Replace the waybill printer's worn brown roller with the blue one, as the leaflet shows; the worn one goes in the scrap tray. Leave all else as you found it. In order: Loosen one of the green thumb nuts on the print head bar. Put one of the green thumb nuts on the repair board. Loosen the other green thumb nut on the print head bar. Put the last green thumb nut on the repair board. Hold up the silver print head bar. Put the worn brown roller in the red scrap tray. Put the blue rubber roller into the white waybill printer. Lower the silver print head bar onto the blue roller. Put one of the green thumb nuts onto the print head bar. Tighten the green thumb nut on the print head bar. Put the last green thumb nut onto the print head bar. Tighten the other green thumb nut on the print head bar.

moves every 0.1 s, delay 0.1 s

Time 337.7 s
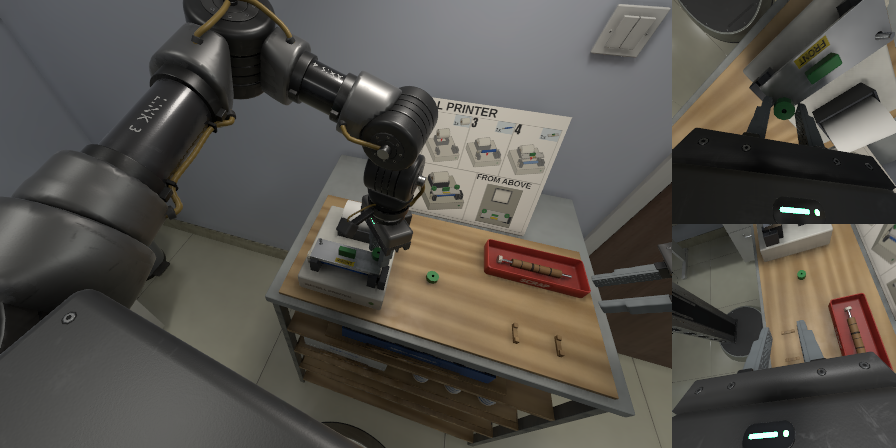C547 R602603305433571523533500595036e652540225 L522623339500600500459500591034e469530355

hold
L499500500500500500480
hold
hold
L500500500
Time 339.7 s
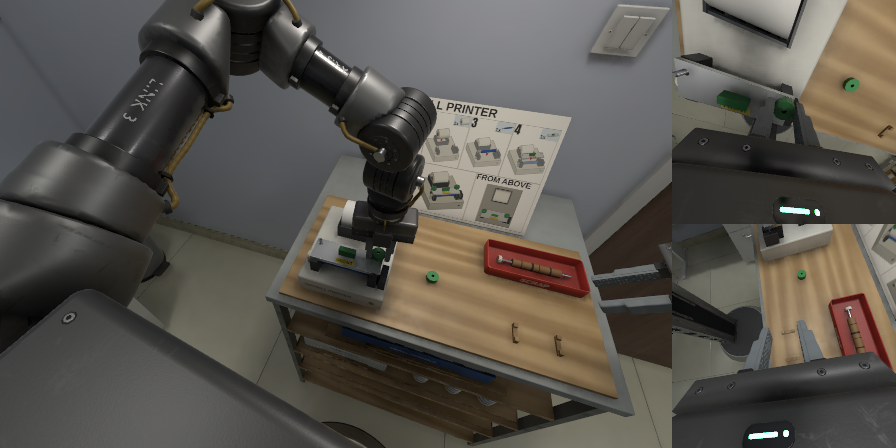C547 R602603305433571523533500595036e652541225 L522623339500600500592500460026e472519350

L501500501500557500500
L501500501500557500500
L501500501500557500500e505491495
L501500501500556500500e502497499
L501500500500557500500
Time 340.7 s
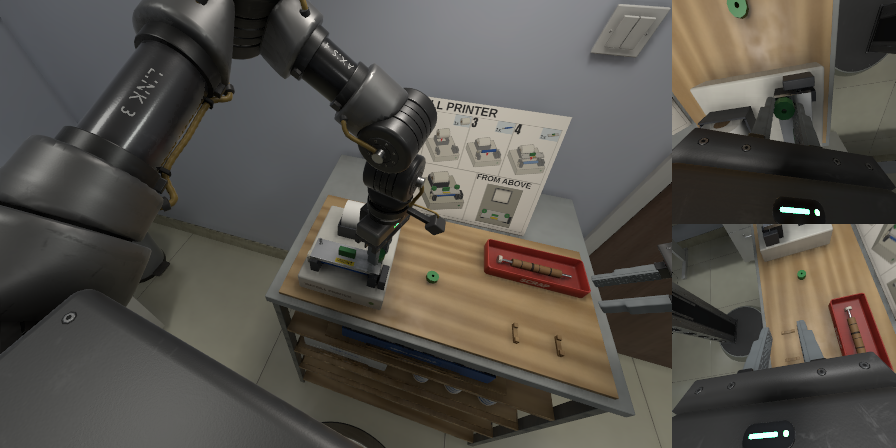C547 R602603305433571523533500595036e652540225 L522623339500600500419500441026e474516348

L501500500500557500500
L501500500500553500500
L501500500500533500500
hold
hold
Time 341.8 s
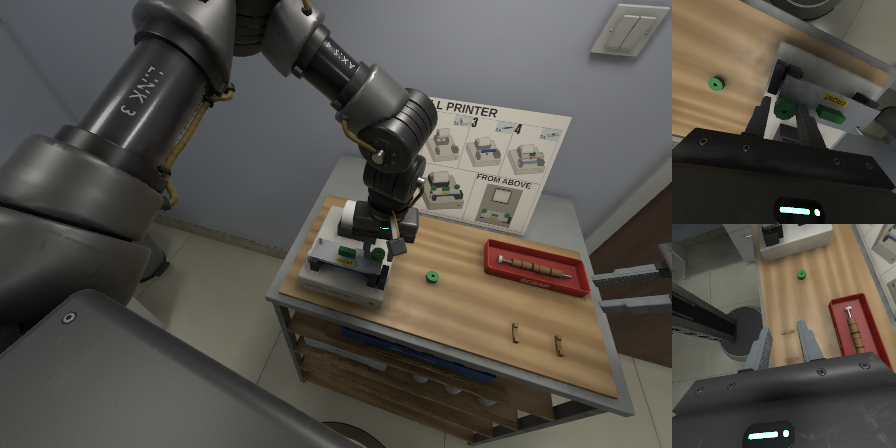C547 R602603305433571523533500595036e652540225 L522623339500600500402500519034e475515347

L500500500500496500500
L500500500500476500500
L500500500500455500500
L499500500500445500500
L500500500500444500500
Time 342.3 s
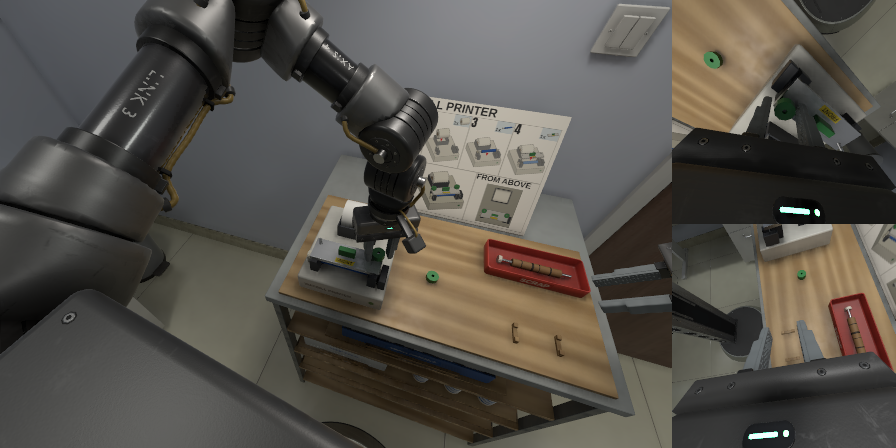C547 R602603305433571523533500595036e652540225 L522623339500600500403500476034e474516349

L500500500500444500500
L500500500500444500500
L499500499500443500500
L499500500501444500500e497506503
L500500500501443500500
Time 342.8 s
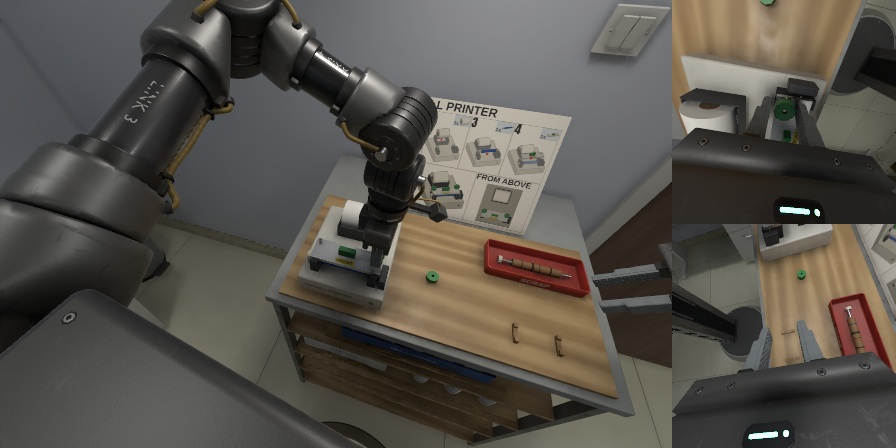C547 R602603305433571523533500595036e652540225 L522623339500600500483500402034e471523352

L500500499500444500500
L500500499500443500500
L500500500500443500500e497506503
L500500500500444500500
L500500500500444500500
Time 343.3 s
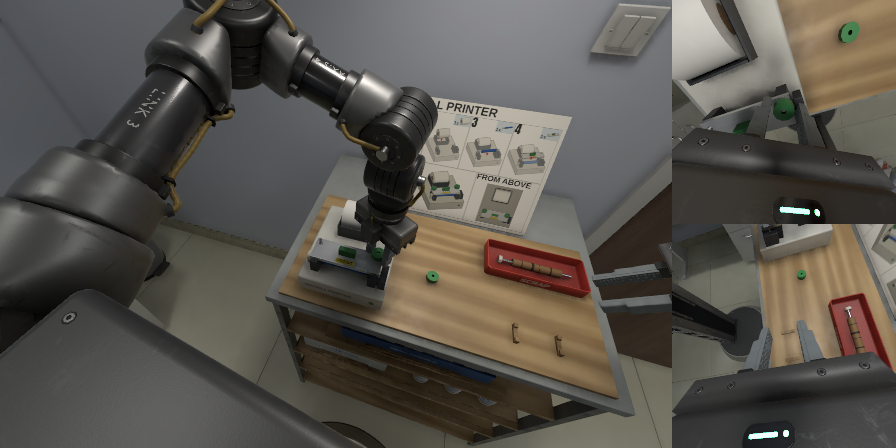C547 R602603305433571523533500595036e652540225 L522623339500600500576500435034e469527353

L500500500500443500500
L500500500500443500500e498505502
L500500500500443500500
L500500500500443501500e501500500
L500500500500443501500e501495499
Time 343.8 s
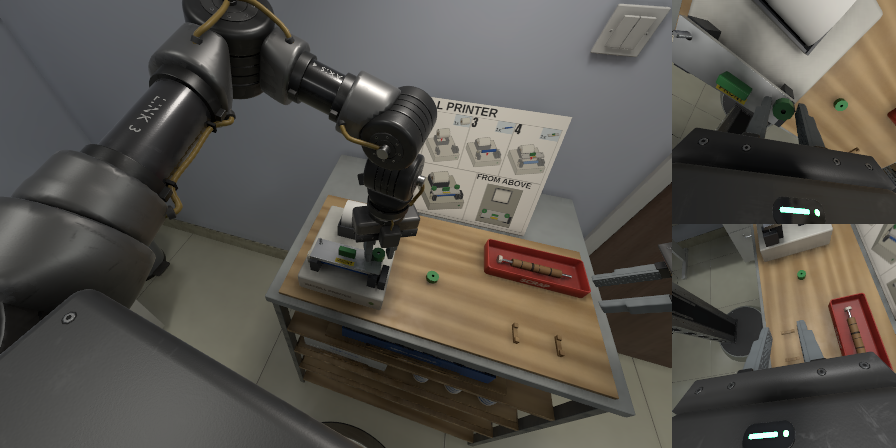C547 R602603305433571523533500595036e652540225 L522623339500600500594500534034e469530355

L500499500500444500500
L500500500500444500500
L499500500500443500500e501498499
L499500500500443500500e502494498
L500499500500447500500
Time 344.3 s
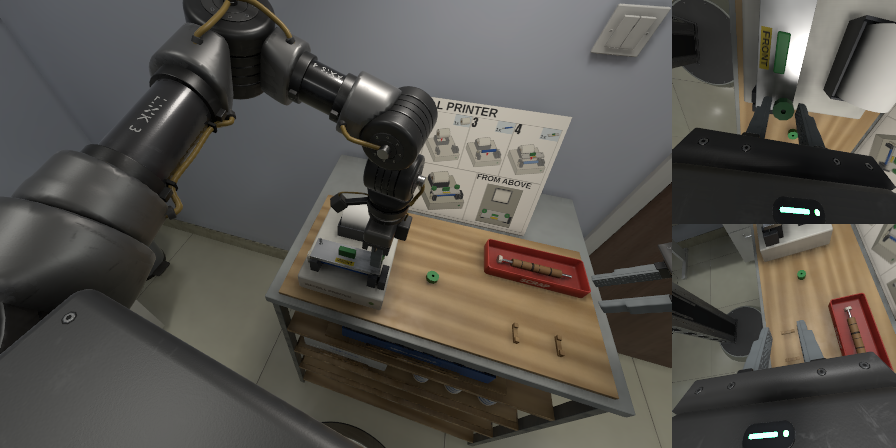C547 R602603305433571523533500595036e652540225 L522623339500600500518500598034e469529354

L500500499500467500500
L500500500500488500500
L500500500500498500500
L500500500500500500480
hold
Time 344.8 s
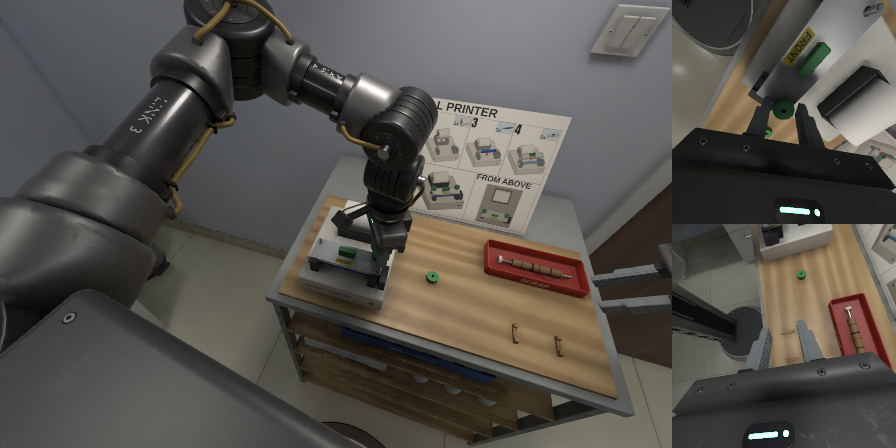C547 R602603305433571523533500595036e652540225 L522623339500600500488500599034e469531355

hold
hold
L500500500500504500500
L500500500500523500500
L500500500500544500500e502492497
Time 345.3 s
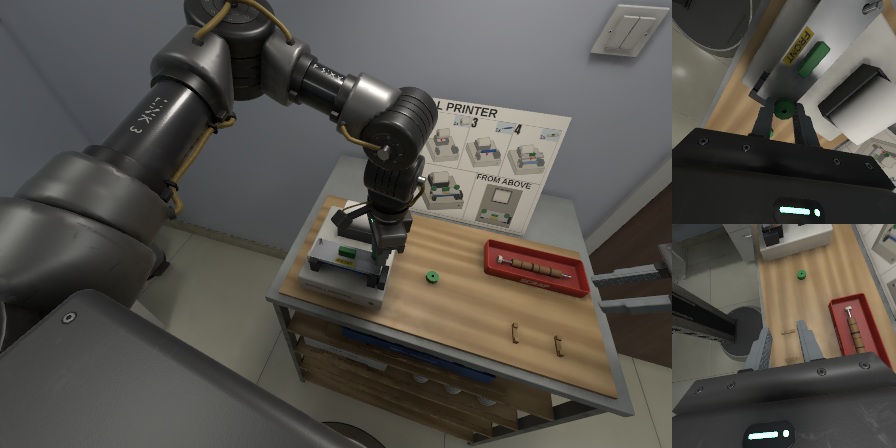C547 R602603305433571523533500595036e652540225 L522623339500600500494500600026e469531355

L500500500500555500500
L500500500500557500500
L500500501500557500500e503491497
L500500501500556500500
L500500501500556500500
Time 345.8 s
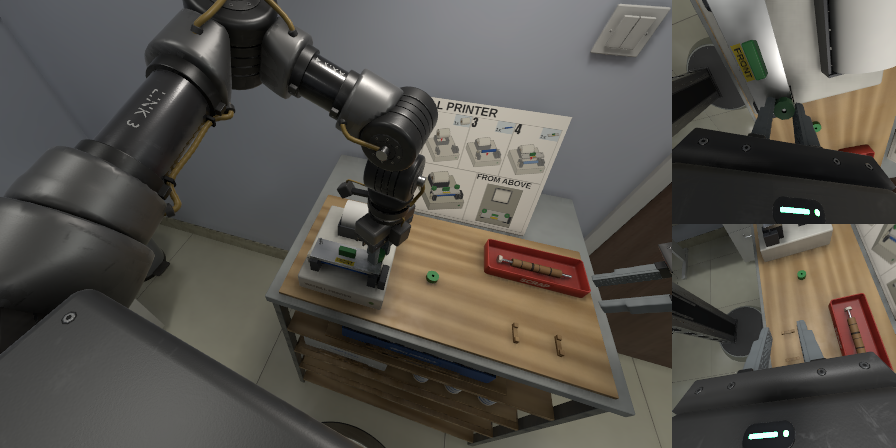C547 R602603306433571523533500595036e652540225 L522623339500600500587500550026e470526353

L500500501500556500500e503491496
L500500501500557500500
L500500501500557500500
L500500501500557500500e505491495
L501500501500557500500
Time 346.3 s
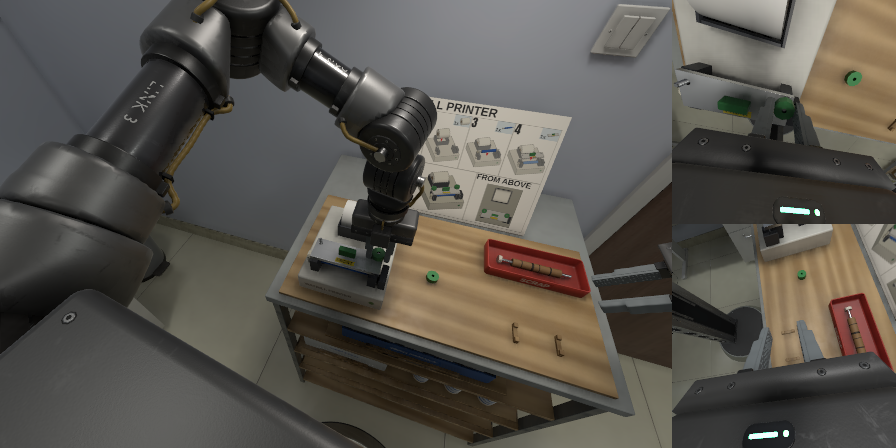C547 R602603305433571523533500595036e652540225 L522623339500600500586500450026e472521351

L501500501500556500500
L501500501500557500500
L501500501500558500500e506490494
L501500501500557500500
L501500501500557500500
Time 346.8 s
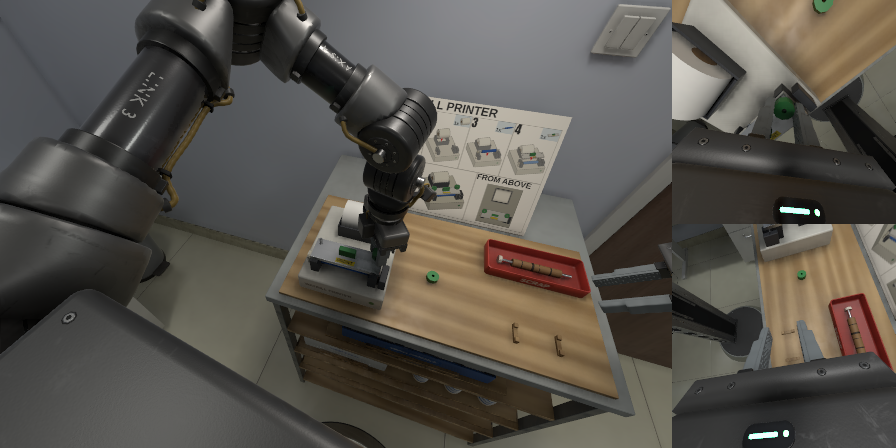C547 R602603305433571523533500595036e652540225 L522623339500600500511500401026e473518349

L501500500500557500500e501499499
L501500500500557500500
L501500500500556500500
L501500500500556500500e500502501
L501500500500557500500
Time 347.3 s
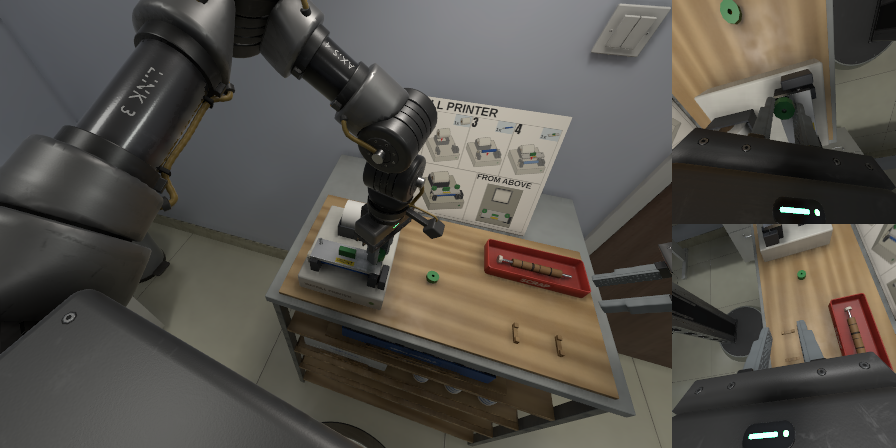C547 R602603305433571523533500595036e652540225 L522623339500600500419500441026e474515348

L501500500500557500500
L501500500500553500500
L501500500500534500500
L500500500500513500500
hold
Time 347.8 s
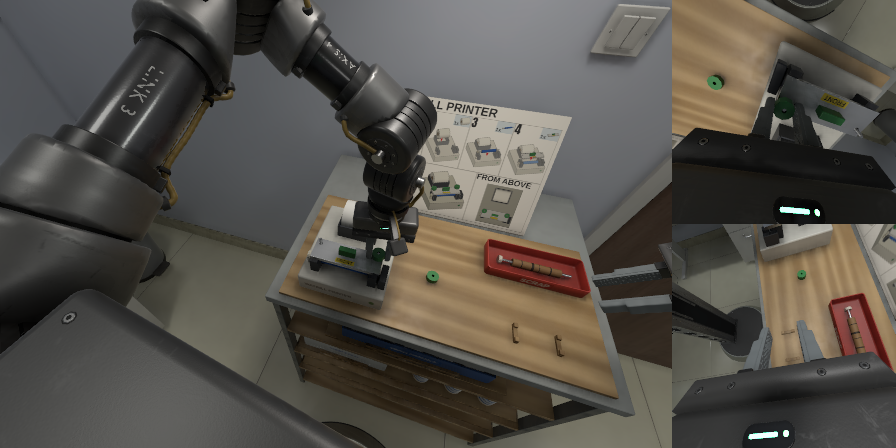C547 R602603305433571523533500595036e652540225 L522623339500600500402500519026e475514347

hold
L500500500500500500510
L500500500500500500508
hold
hold
L500500499500496500500
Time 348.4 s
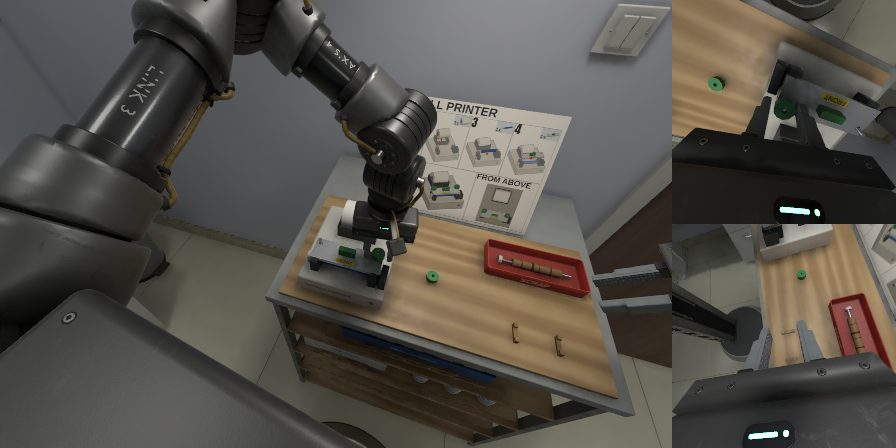C547 R602603305433571523533500595036e652540225 L522623339500600500402500519034e475514347

L500500499500476500500
L500500500500455500500
L500500500500446500500
L500500500500444500500
L499500500500444500500e496507504
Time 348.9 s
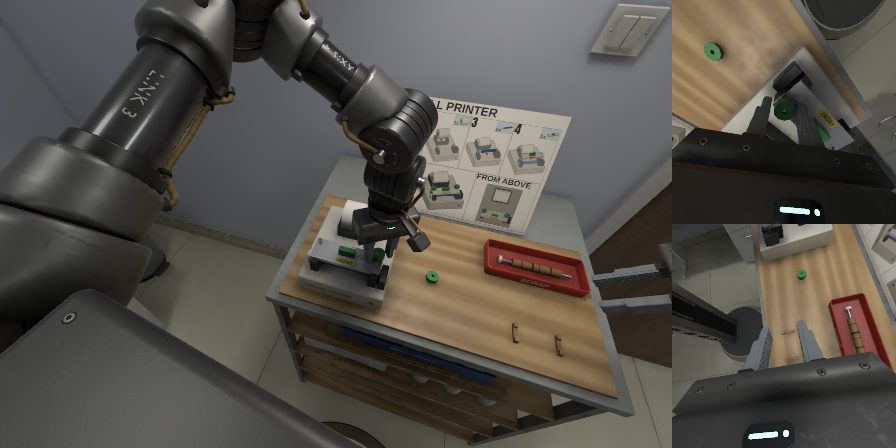C547 R602603305433571523533500595036e652540225 L522623339500600500410500456034e473518349

L499500500500444500500
L500500500500443500500
L500500500500442500500
L500500500500443500500e498507503
L500500500500444500500
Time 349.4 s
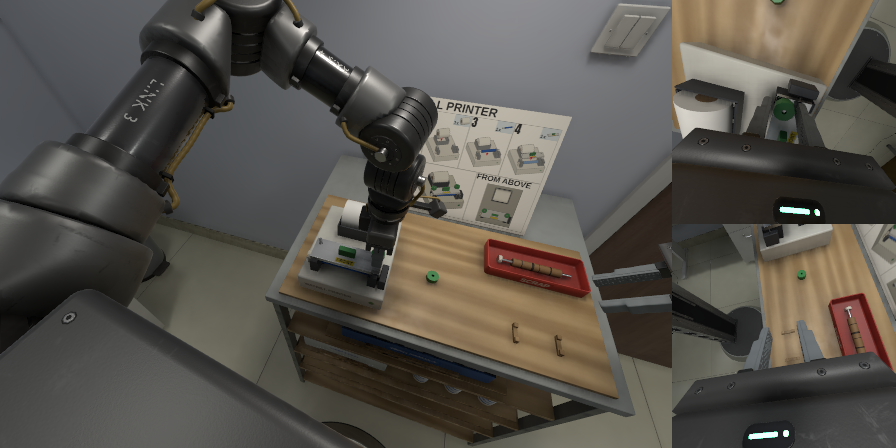C547 R602603305433571523533500595036e652540225 L522623339500600500483500401034e471522352

L500500500501444500500
L500500500500443500500
L500500500500444500500e498507503
L499500500500444500500
L500500500500444500500
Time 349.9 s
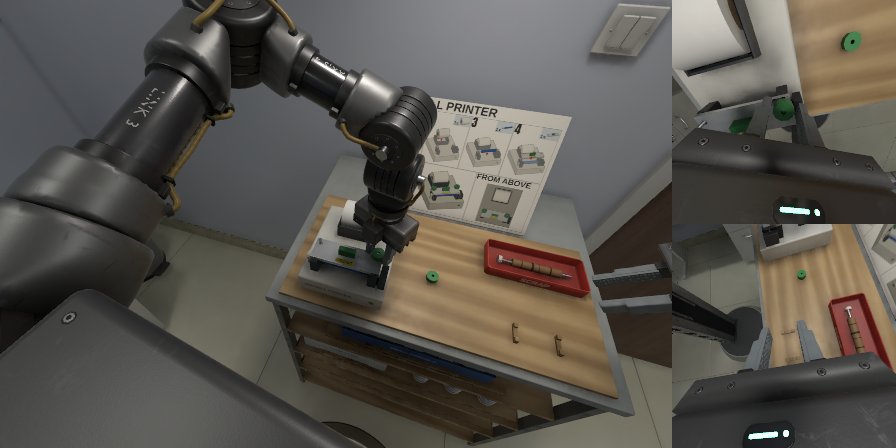C547 R602603305433571523533500595036e652540225 L522623339500600500577500436034e470526353

L500500499500443500500
L500500499500444501500e501506501
L500500500500443501500
L500500500500443500500e499503501
L500500500500444500500e500496499
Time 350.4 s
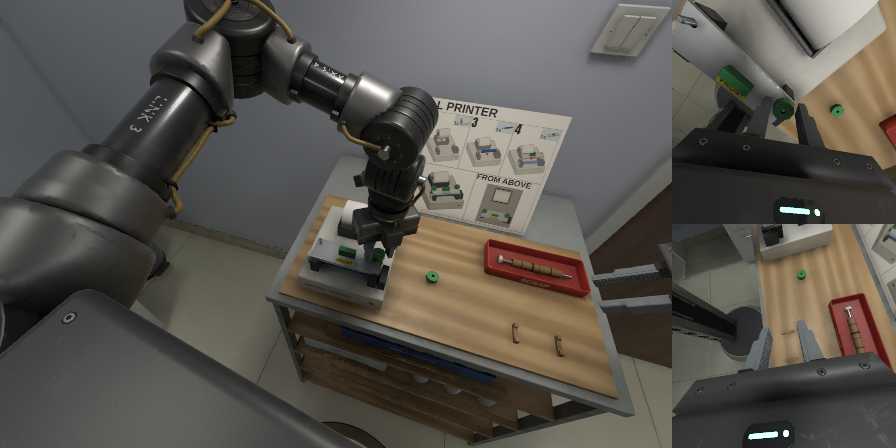C547 R602603305433571523533500595036e652540225 L522623339500600500590500544034e469530355

L499500500500444500500
L500500500500444500500e499503501
L500500500500443500500e500499500
L500500500500447500500e502494498
L500500500500467500500
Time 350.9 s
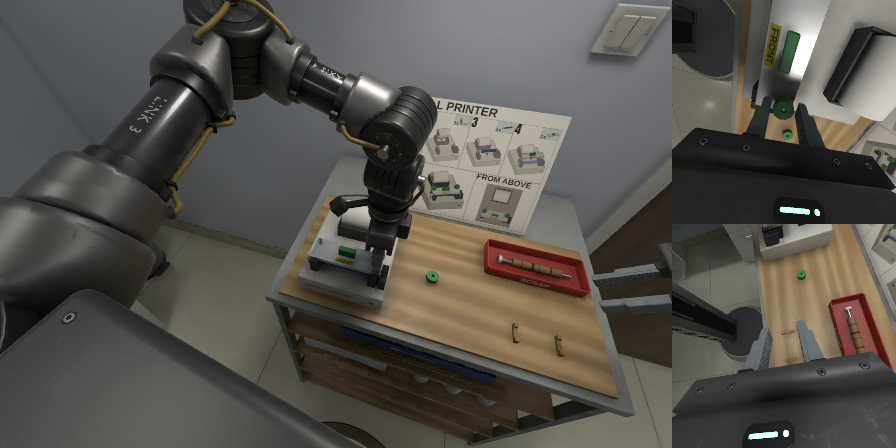C547 R602603305433571523533500595036e652540225 L522623339500600500518500598034e469530355

L500500500500487500500
hold
L499500500500500500480
hold
hold
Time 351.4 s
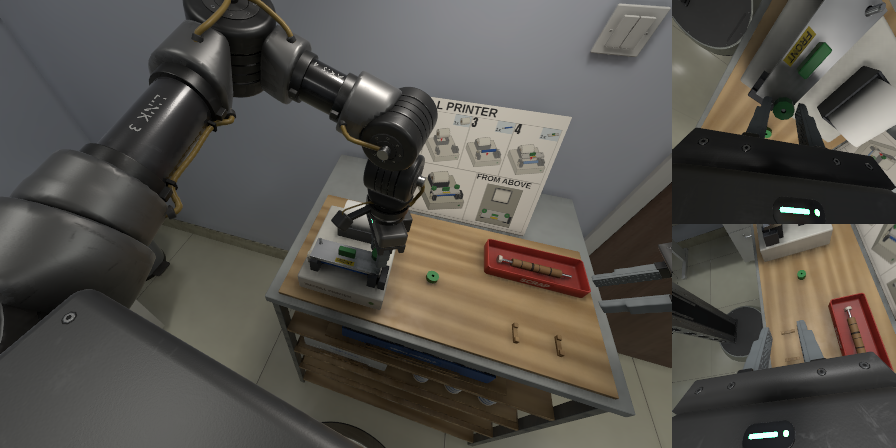C547 R602603305433571523533500595036e652540225 L522623339500600500487500599034e469529354

L500499500
L500499500500504500500
L500499500500524500500
L500499500500545500500
L500499500500554500500e502490497
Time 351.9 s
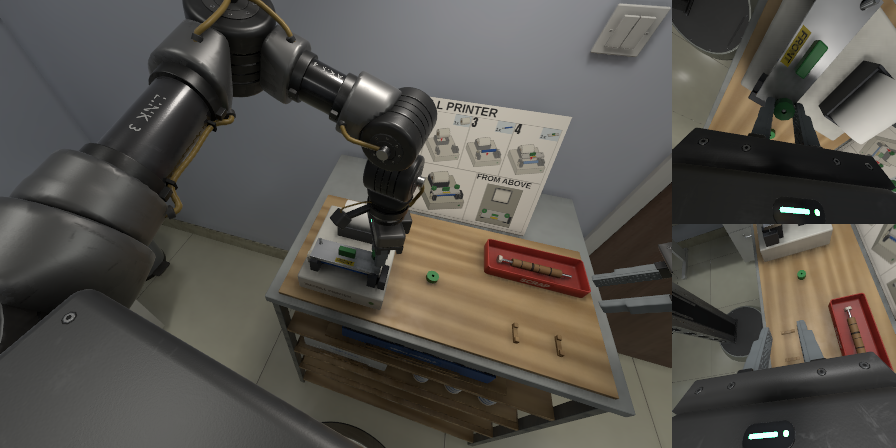C547 R602603305433571523533500595036e652540225 L522623339500600500502500600026e469529354

L500499500500556500500
L500499500500556500500
L500499500500556500500e503490496
L500499501500557500500
L500499501500557500500
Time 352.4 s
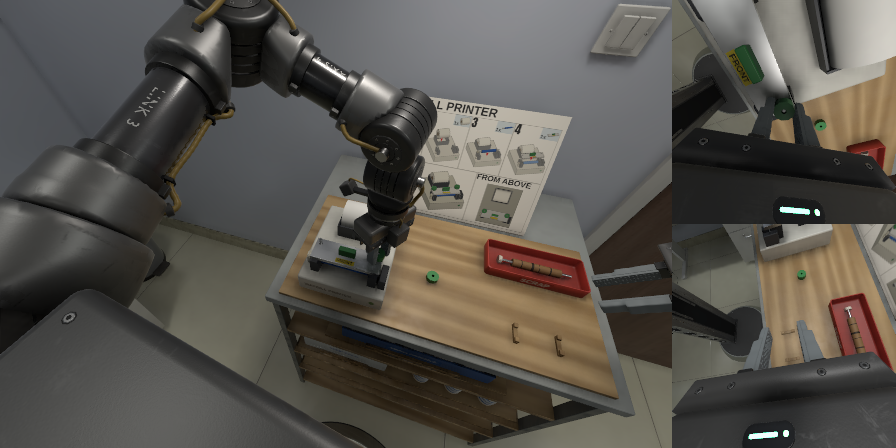C547 R602603305433571523533500595036e652540225 L522624338500600500591500541026e471524352

L500499501500557500500e503490496
L500499501500557500500
L500499501500557500500
L500499501500556500500e504490495
L501499501500556500500
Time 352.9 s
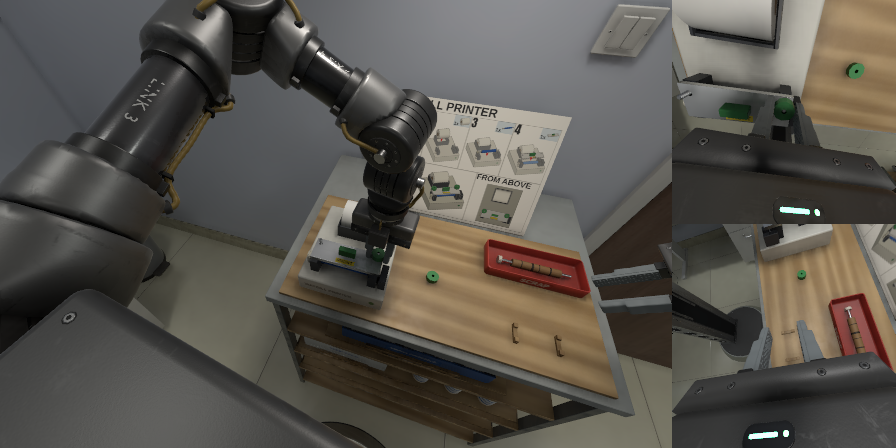C547 R602603305433571523533500595036e652540225 L522624339500600500581500441026e473519350

L501499500500557500500
L501499500500557500500
L501499500500557500500
L501499500500557500500e499499500
L501499500500557500500
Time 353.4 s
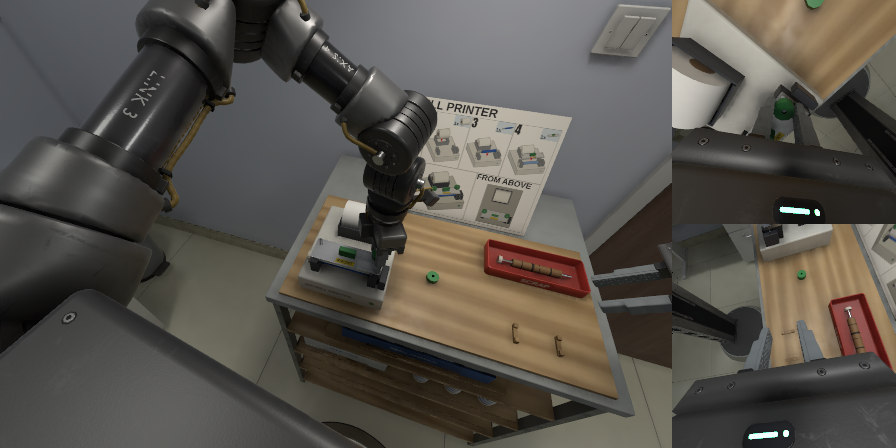C547 R602603305433571523533500595036e652540225 L522624338500600500500500400026e474516348

L501499500500557500500
L501499500500557500500e499502501
L501499500500556500500
L501499500499556500500
L500499500500556500500
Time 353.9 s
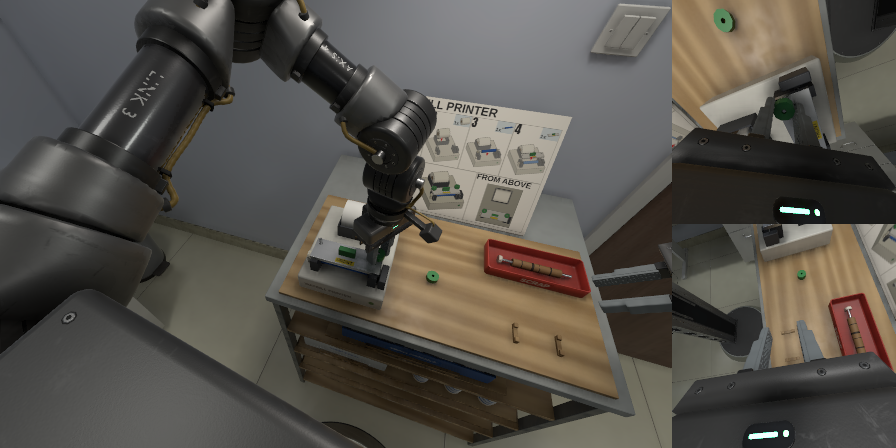C547 R602603305433571523533500595036e652540225 L522624339500600500413500450026e474516348

L500499500500553500500e505490494
L500499500500534500500
L500499500500513500500
hold
hold
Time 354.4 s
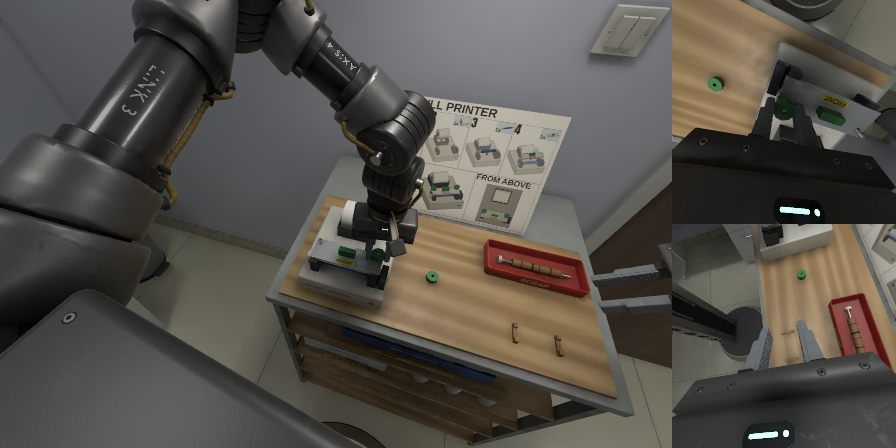C547 R602603305433571523533500595036e652540225 L522624339500600500402500519026e475514347

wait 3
L500498500
hold
hold
L500498500500500500510
L500498500500500500508
hold
hold
L500501500500487500500
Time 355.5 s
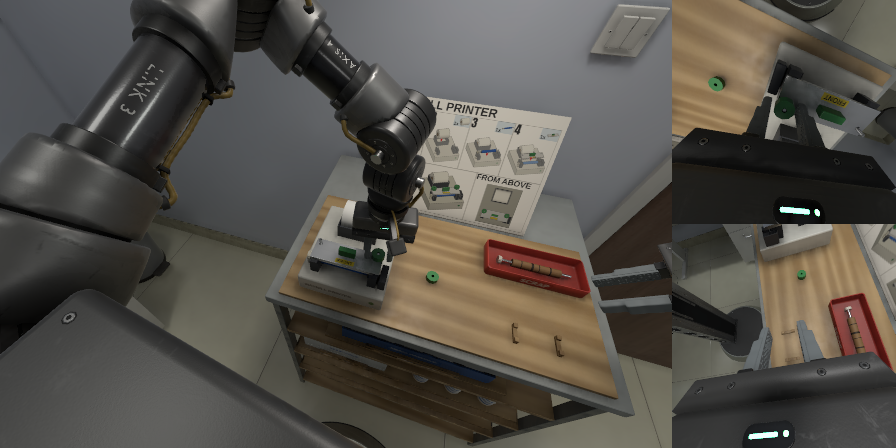C547 R602603305433571523533500595036e652540225 L522623339500600500402500519034e475513347

L500501500500465500500
L500500500500449500500
L499500500500444500500
L499500500500444500500e496507504
L500500500500443500500
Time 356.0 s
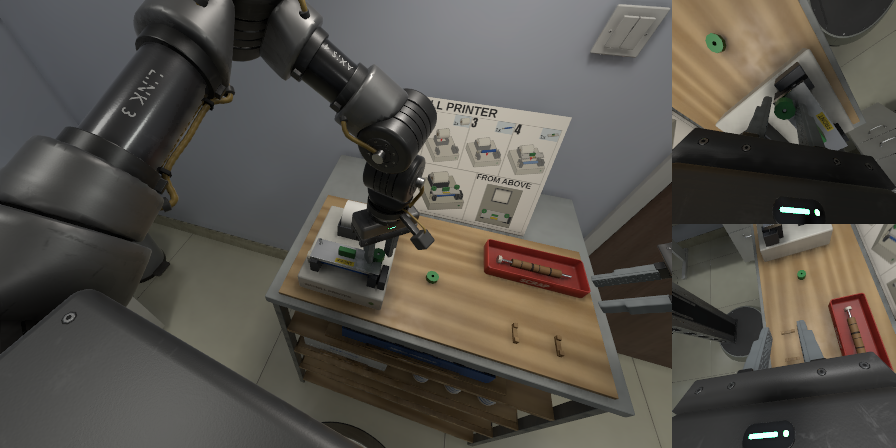C547 R602603305433571523533500595036e652540225 L522623339500600500415500447034e473517349

L500500499500444500500
L500500500500444500500
L500500500500444500500e498506503
L500500500500443500500
L500500499500443500500
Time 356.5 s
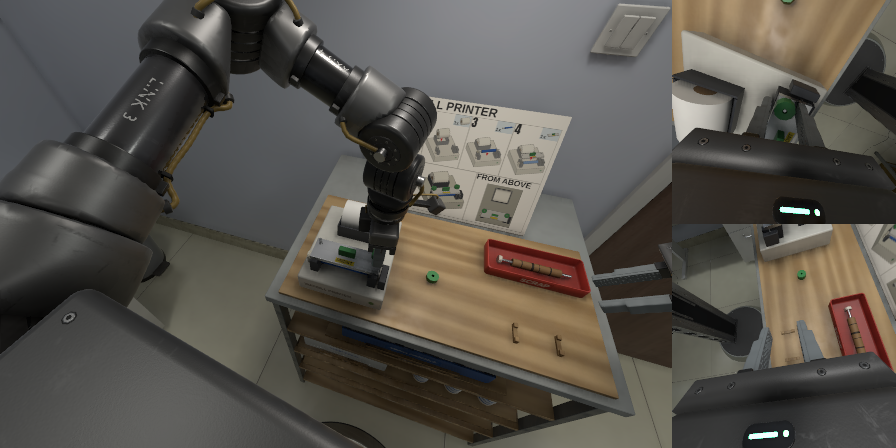C547 R602603305433571523533500595036e652540225 L522623339500600500503500400034e471521351

L500500500500443500500
L500500500500443500500e498507503
L500500500500443500500
L499500500500444501500
L500500500500443500500
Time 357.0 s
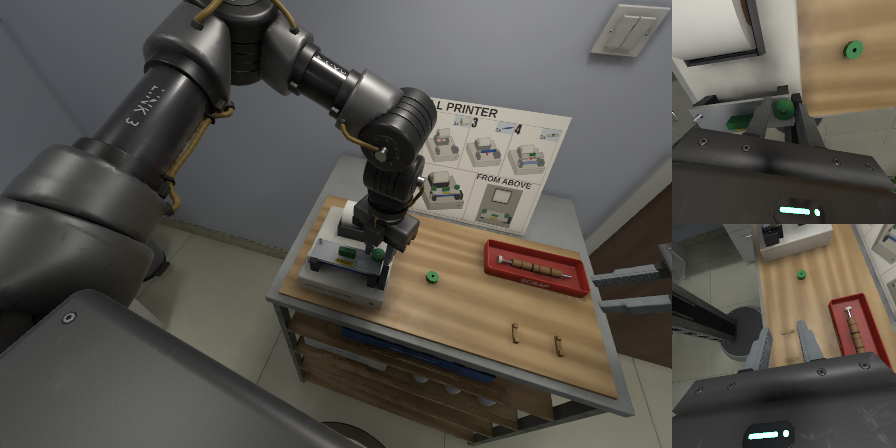C547 R602603305433571523533500595036e652540225 L522624339500600500583500444034e470525353

R500500500 L500500500500444500500e498506502
L500500499500444500500
L500500499500443500500
L500500500500444500500
L500500500500443501500e501501500
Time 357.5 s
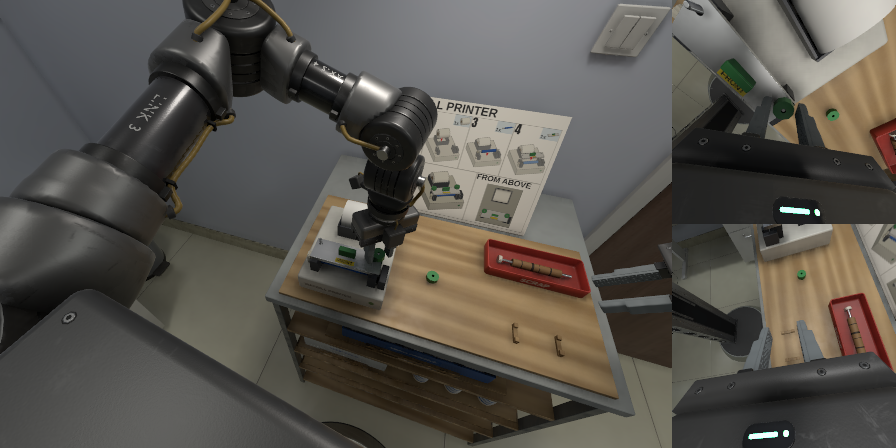C547 R602603305433571523533500595036e652540225 L522623339500600500590500544034e469530355

L500500500500443501500e503494498
L500499500500444500500
L500499500500443500500e497503502
L499500500500455500500
L500500500500478500500
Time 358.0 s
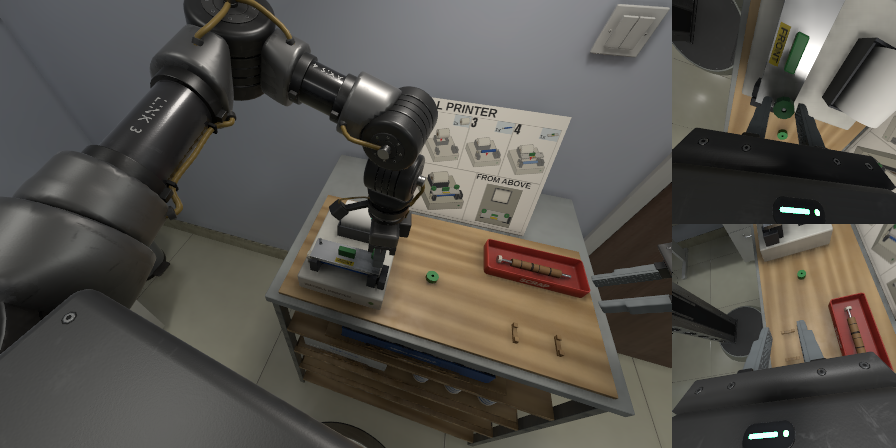C547 R602603306433571523533500595036e652540225 L522623339500600500508500600034e468531355

L500500500500495500500
L500500500
L500500500500500500480
hold
hold
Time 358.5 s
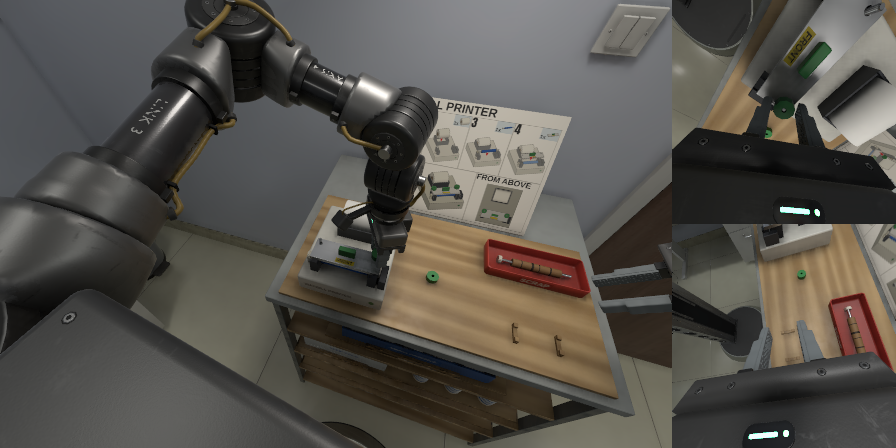C547 R602603305433571523533500595036e652540225 L522623339500600500488500599034e468531355

L499500500
hold
hold
L499500500500513500500
L499500500500535500500
L499500500500551500500e503492497
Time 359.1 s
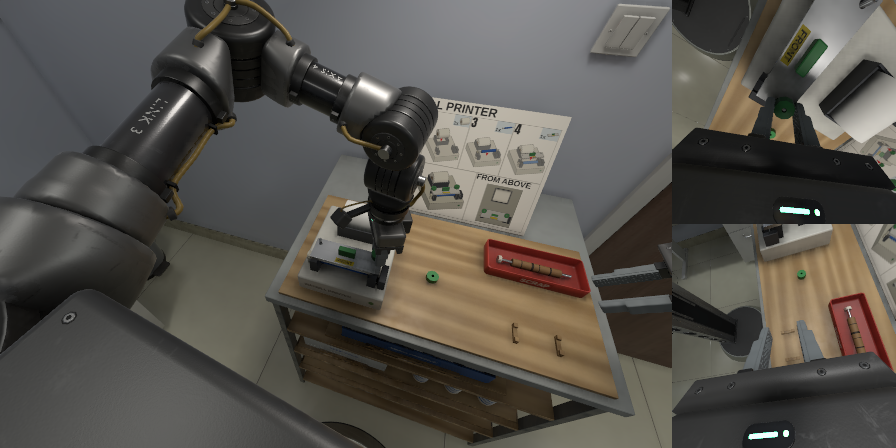C547 R602603305433571523533500595036e652540225 L522623339500600500502500600026e468531355

L499500500500556500500
L499500501500557500500
L499500501500557500500e502491497
L500500501500557500500
L500500501500557500500
